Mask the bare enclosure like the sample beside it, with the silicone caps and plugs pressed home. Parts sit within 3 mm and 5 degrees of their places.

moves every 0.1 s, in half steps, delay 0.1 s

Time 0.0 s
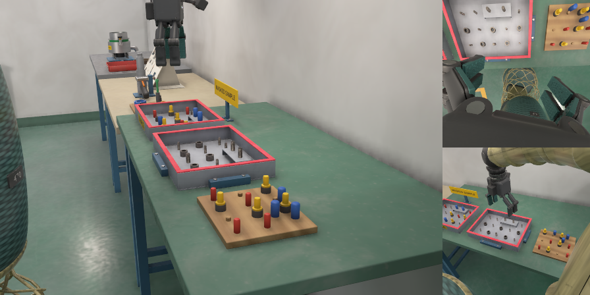C518 R475530513500600500497500400112e432438406

hold
B500500506
B500500521
R499500502 B500500538
B500500549
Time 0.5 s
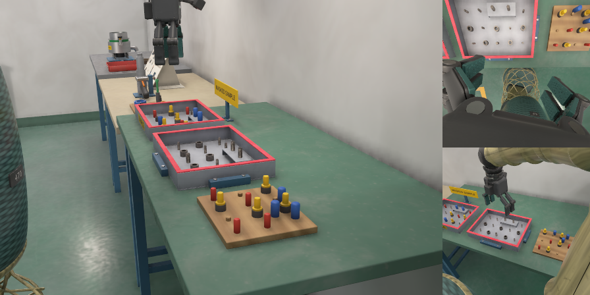C518 R473530518500600500501500400112e434438408

R498500504 B500500549
B500500540
B500500522
R501500498
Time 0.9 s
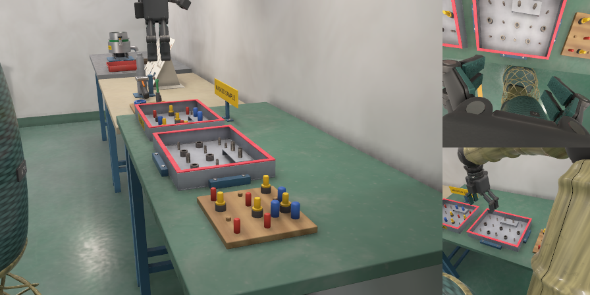C518 R465530534500600500514500401112e440438421

R502500497
hold
R500500500
hold
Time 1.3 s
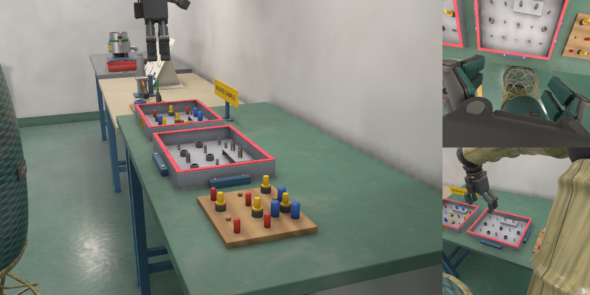C518 R465530534500600500515500401112e441438422

hold
R515508486500500500460
R534516471500500500460
R550522455500500500460
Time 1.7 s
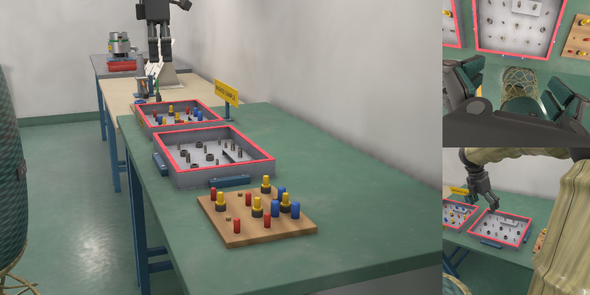C518 R467531532500600500515500401107e441438421

R561528445500500500460e530518457
R568534441500500500460e536522452
R572536438500500500473e533522452
R571536435e530522453
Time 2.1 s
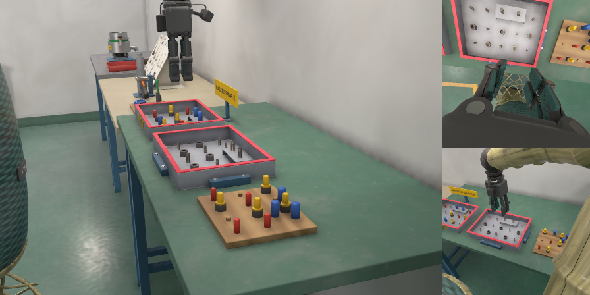C518 R481538520500600500515500401035e448442412

R571536435e529524455
R570538437e527526458
R572540438e527528458
R569540439e526528460
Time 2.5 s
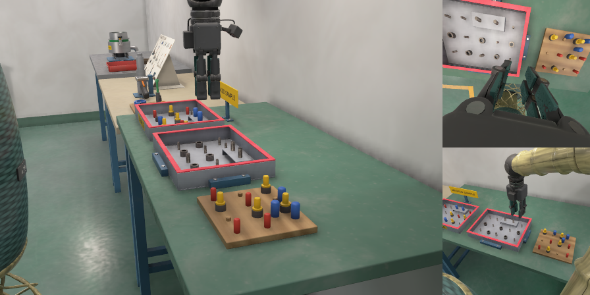C518 R497547505499600500515500401031e455447401

R569540439e527528463
R569542439e527530463
R569544439e526532464
R568548441e527532467
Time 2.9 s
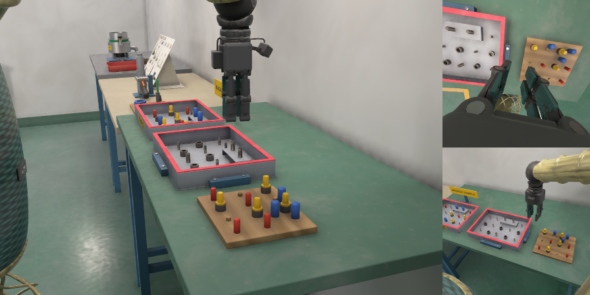C518 R512556492499600500515500401031e461454392

R567550442e527534470
R563554445e525534473
R560556447e526536476
R550554455
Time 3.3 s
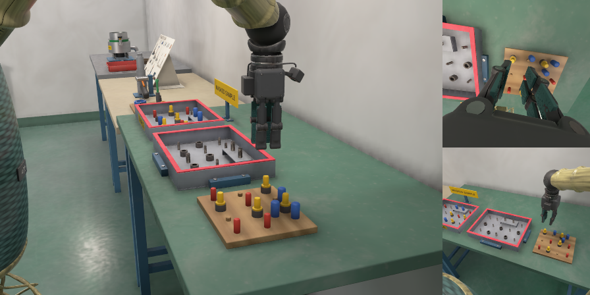C518 R527568479499600500515500401031e467462385

R539554465
R528546477
R518542485
R510532492e512516496
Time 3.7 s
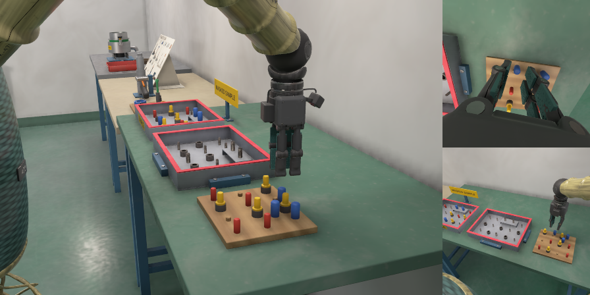C518 R534578472499600500515500401031e472469383

R502522497
R500510500
R499502502
hold
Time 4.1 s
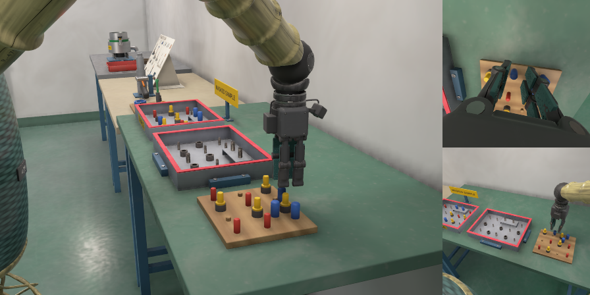C518 R536583471500600500515500401031e475471383

hold
R499514502
R498528503
R499534502
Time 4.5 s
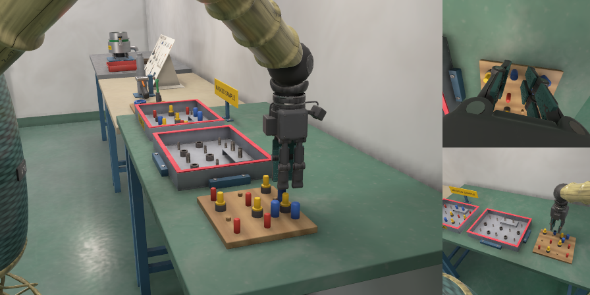C518 R535585471500600500515500401031e475472383

R500530500
R500518500
hold
hold
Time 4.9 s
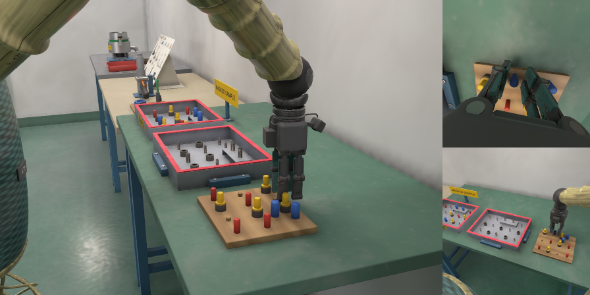C518 R536591471500600500515500401031e477473385

hold
hold
R499500502500500500485
hold
hold
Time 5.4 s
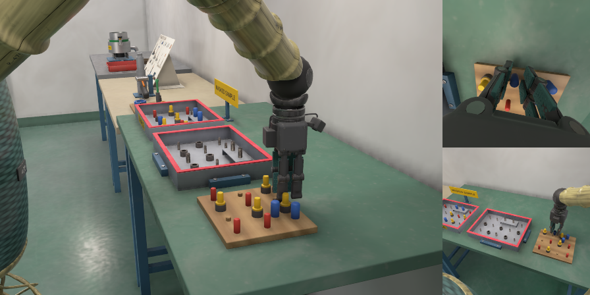C518 R536591471500600500515500401017e477473385

hold
hold
R500500500500500500497
R500500500500500500509
hold
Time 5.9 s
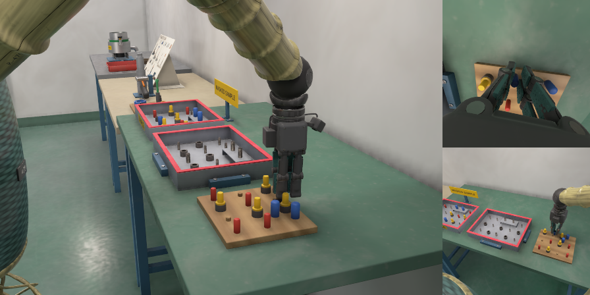C518 R536591471500600500515500401014e477473385

hold
hold
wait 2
R500482500e494498490
R499460502e489490487
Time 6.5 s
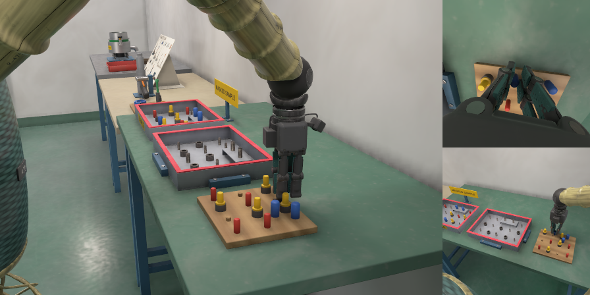C518 R536591471500600500515500401016e477474385

R497442510e482480494
R492436525500498500500e483476506
R482450557500496500500e492480533
R476472583500496500500e503484558
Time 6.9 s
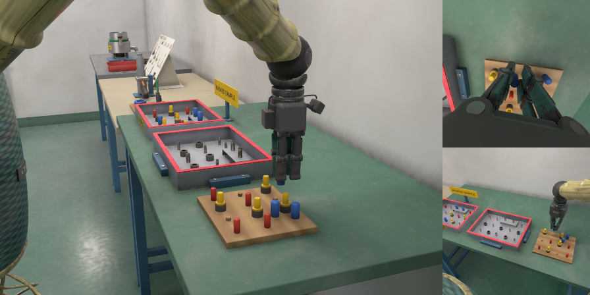C518 R535579474500600500515500401016e474470384

R472490597500496500500e510492573
R471496599500494500500e510496576
R469500598500494500500e509500578
R471500599500496500500e509502578
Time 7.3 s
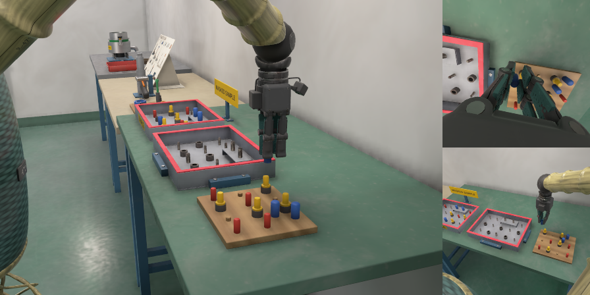C518 R529575494500600500519500402016e475468399

R473500600502496501500e508504577
R471500599502496501500e505506578
R469500598500494500500e502508578
R471500599501494498500e502510578
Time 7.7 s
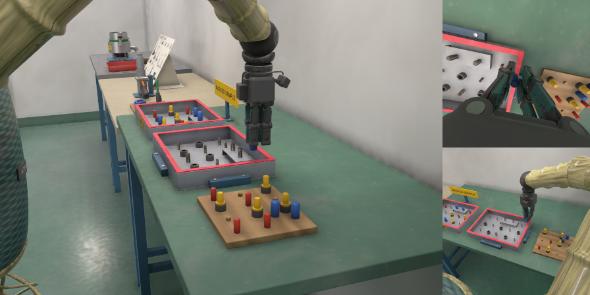C518 R523575516500600500522500402016e476468416

R471500599503496499500e499512576
R472502593502496501500e497514575
R476502583500496500500e497514568
R479502571501496498500e497514559
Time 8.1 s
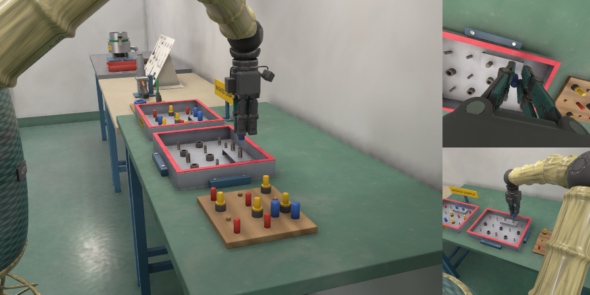C518 R517576537500600500526500403016e476471434

R482506557501496498500
R487512541502496501500
R494516522
R499518506
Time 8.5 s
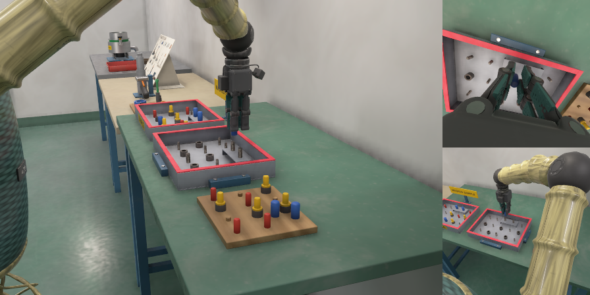C518 R513577550500600500529500404016e476474445

R501510498
R499504497
hold
hold
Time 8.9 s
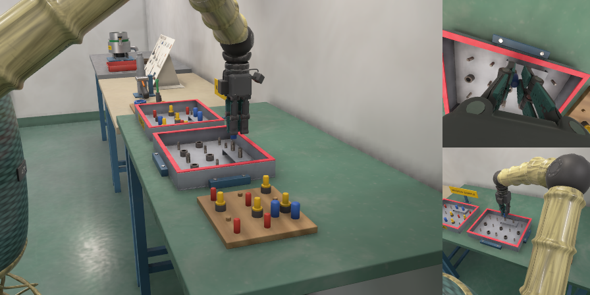C518 R513580551500600500529500404016e476475446

R497504501
R496510502
R497512501
R497510501
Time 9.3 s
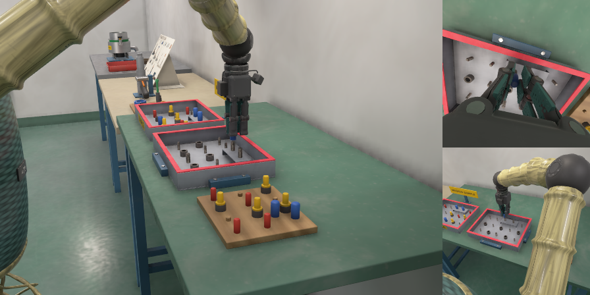C518 R512581551500600500529500404016e476476447

R500510500
R500510500
R500508500
R500502500
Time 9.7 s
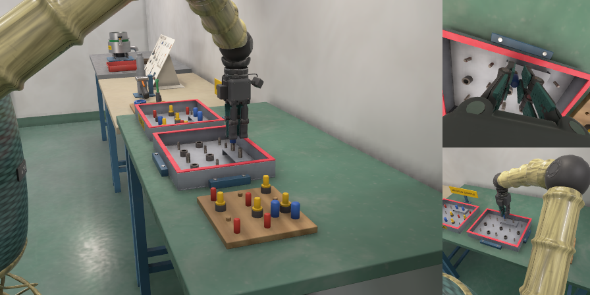C518 R512583551500600500529500404016e477476447

hold
hold
R500518500500500500492e506510501
R500536500500500500492e510516506
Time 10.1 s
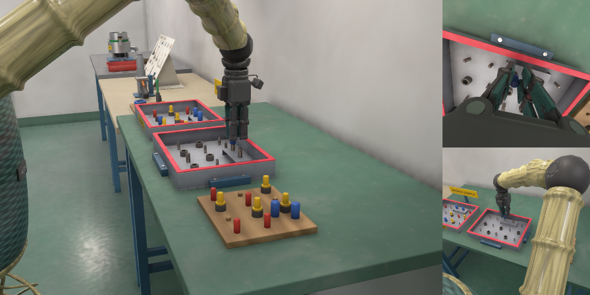C518 R512584551500600500529500404017e477476447

R500542500500500500492e509518508
R500536500e508516507
R500528500e506512506
Re504508505
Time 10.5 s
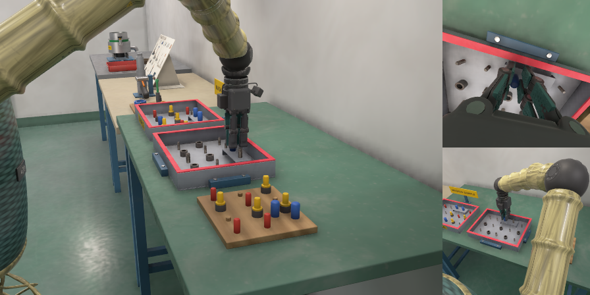C518 R512589551500600500529501404016e478479448

hold
hold
hold
hold
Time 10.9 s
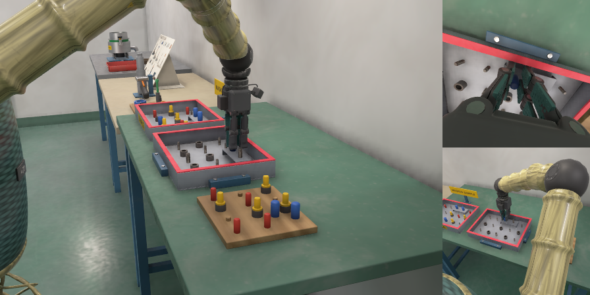C518 R512590551499600500529500404016e479480449

R500506500
R500496500
R500494500
hold
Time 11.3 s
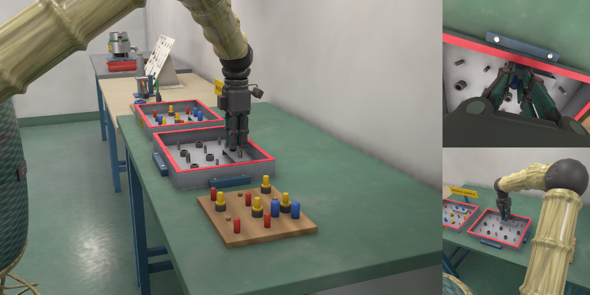C518 R512590551499600500529500404016e478479448

hold
hold
R500492500501500498511
hold
hold
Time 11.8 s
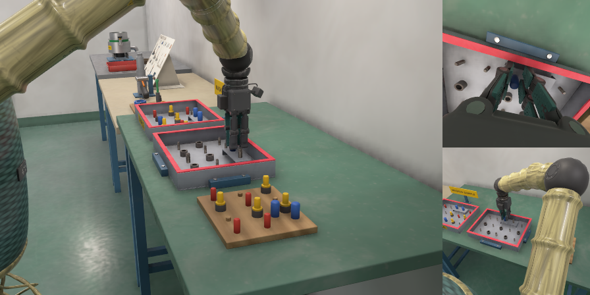C518 R512589551500600501529501404020e478479448

hold
hold
hold
hold
R500482500
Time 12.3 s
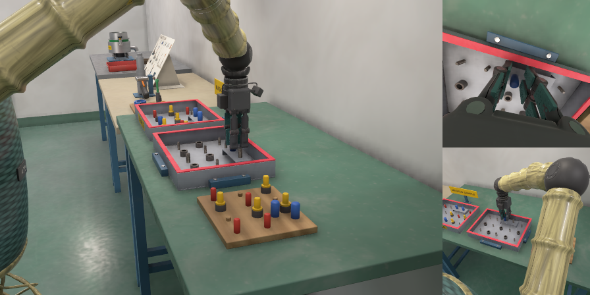C518 R512589551500600501529501404027e478478448

R500464496e496488488
R505454475e497482470
R514458450e498476450
R521472422e502476431
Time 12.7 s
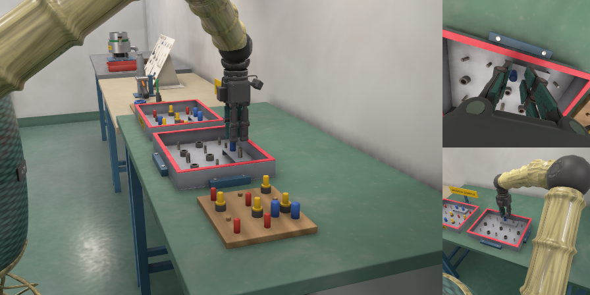C518 R513583549500600500529500404027e477476445

R523490402e505482417
R525500396e506486413
R525500396e503488413
R525498396497500501500e502490415
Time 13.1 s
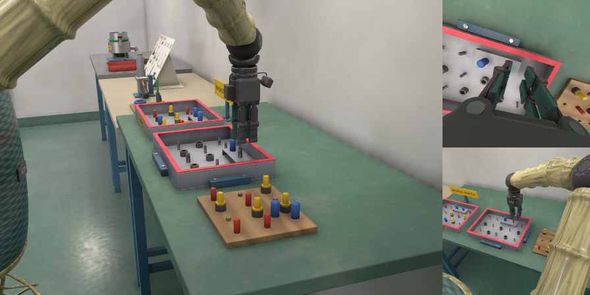C518 R518579529500600501529501404027e477471427

R526500394e499494416
R527500397e496496416
R526500402e493498419
R522502413e491498429
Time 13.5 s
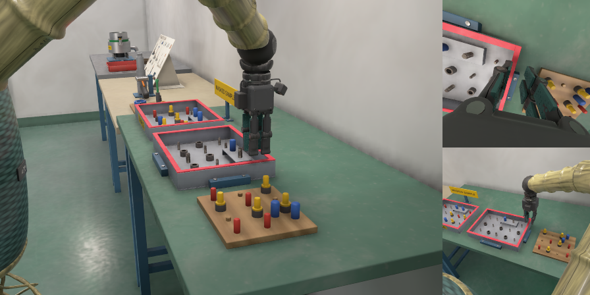C518 R523579509500600500529500404027e477469408

R517506424e494502440
R515508439e496504451
R513510452
R509514470
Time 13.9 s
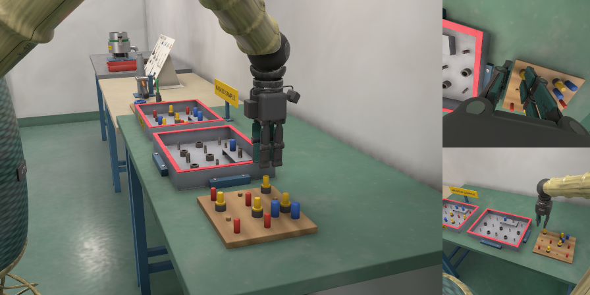C518 R527580489500600500529500404027e476470393

R503514488
R499510497
hold
hold
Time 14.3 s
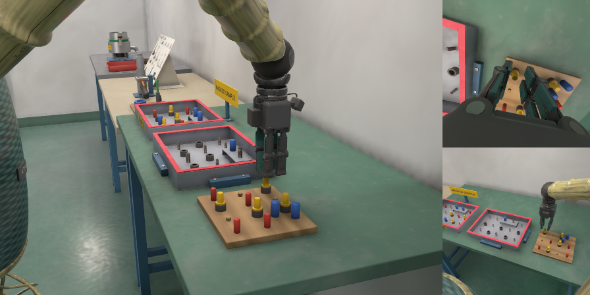C518 R528583484500600500529500404027e476471391

R500512500
R500526500
R500532500
R500528500
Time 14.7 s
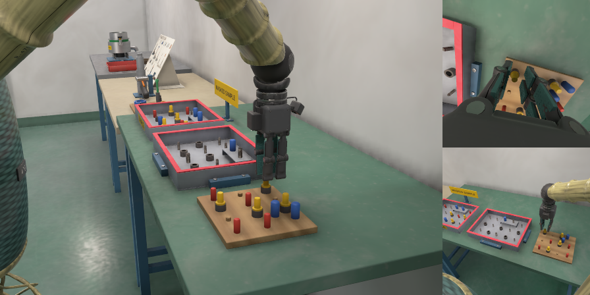C518 R528586484500600500529500404027e477472392

R499516502
R499504502e503506495
hold
hold
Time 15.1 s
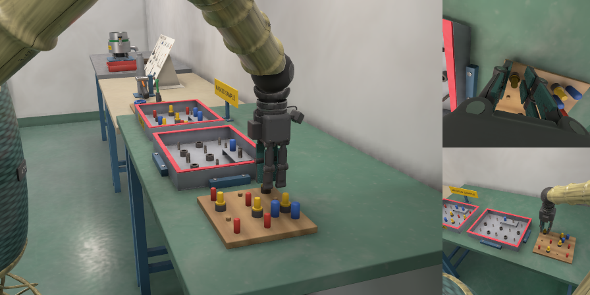C518 R529590484500600500529500404027e478473393

R500498500500500500481
hold
hold
hold
hold
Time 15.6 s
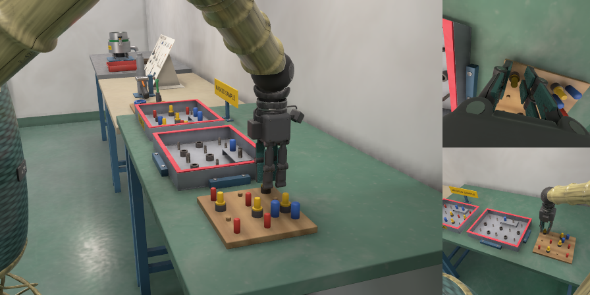C518 R529590484500600500529500404027e478473392

hold
hold
hold
hold
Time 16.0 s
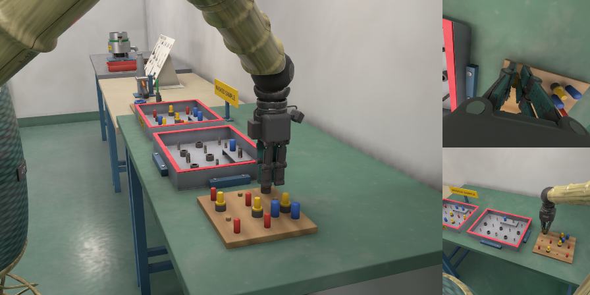C518 R529590484500600500529500404011e478473392

hold
R499482502
R498462503
R494444510
R488438523e484478504
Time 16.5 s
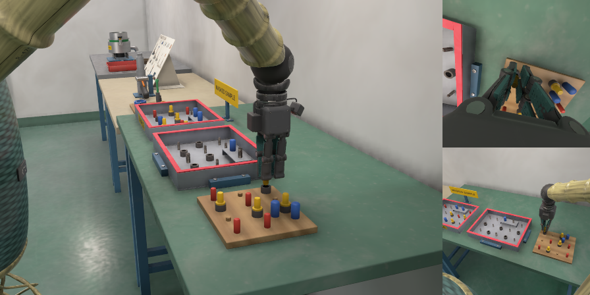C518 R528584485500600500529500404011e477472392

R477452554e490482529
R464474579e497484556
R459492592e501488573
R457498595e502492575
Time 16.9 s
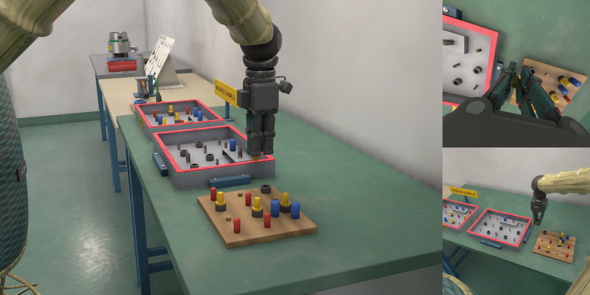C518 R522575498500600500529500404011e474467398

R458500594e501496575
R459500592e500498574
R458500594e497500575
R458500594e494502576
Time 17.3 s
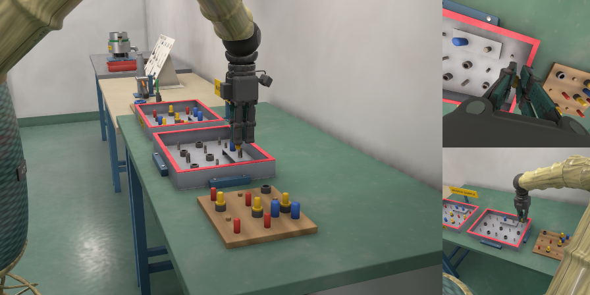C518 R513575518500600499529499404011e474466416

R459500592e493502575
R456500593e492504577
R458500594e489506577
R458500594e489510577
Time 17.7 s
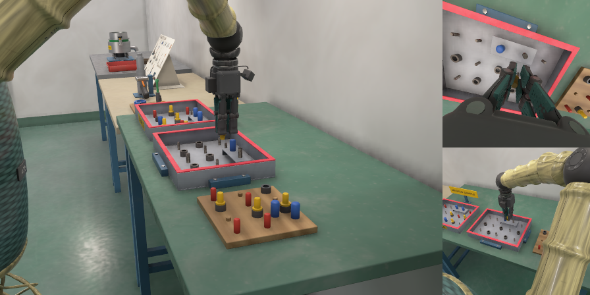C518 R504575539500600499529499404011e473466433

R457500591e487512576
R457502591e484514577
R459506592e483518576
R461510589e484522574
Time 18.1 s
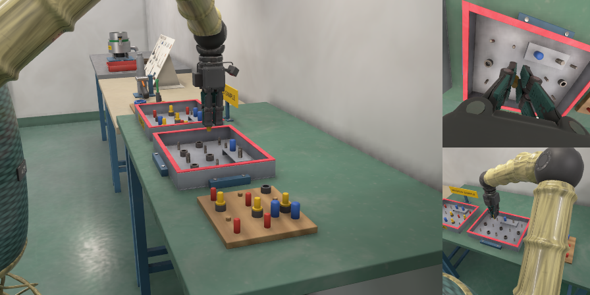C518 R495576560500600499529499404011e470469451

R468520574
R474532555
R486542531
R496544511
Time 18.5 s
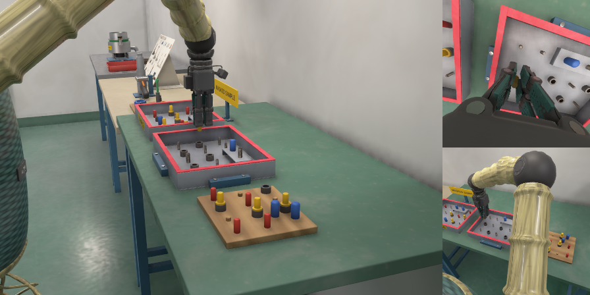C518 R488581575500600499529499404011e466474466

R500534500
R499522497
hold
R500504500e507506497
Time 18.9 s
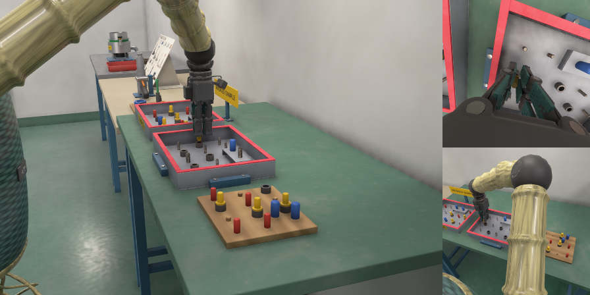C518 R488588575500600500529500404011e467477469

hold
hold
hold
R498502499
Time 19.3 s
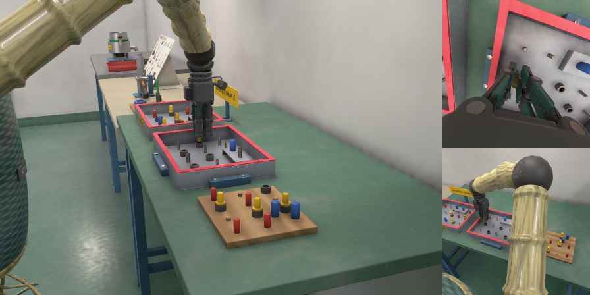C518 R488588575500600500529500404011e468478469

R498506499
R498508499
R500510500
R500510500
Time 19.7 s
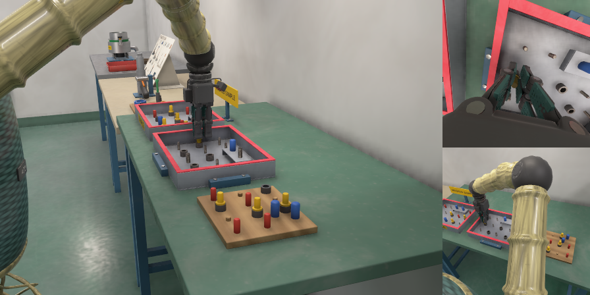C518 R488590575500600500529500404011e468478469

R500506500
R500502500
hold
hold
R500502500500500500490
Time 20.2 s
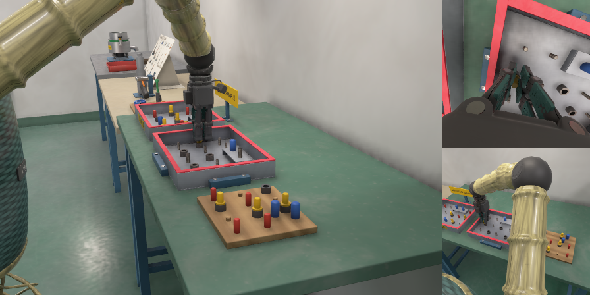C518 R488591575500600500529500404011e468479470

R500508500
R500522500
R500530500
R500532500
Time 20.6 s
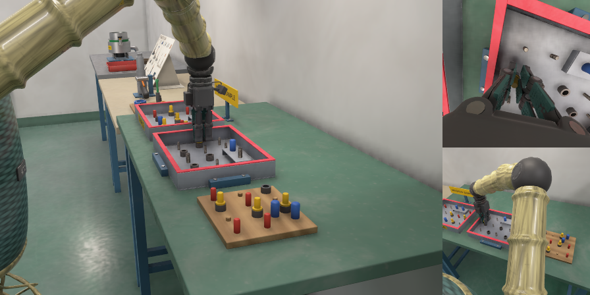C518 R488592575500600500529500404011e468479470

hold
hold
R499512502
R499498502
R499494502e500498496
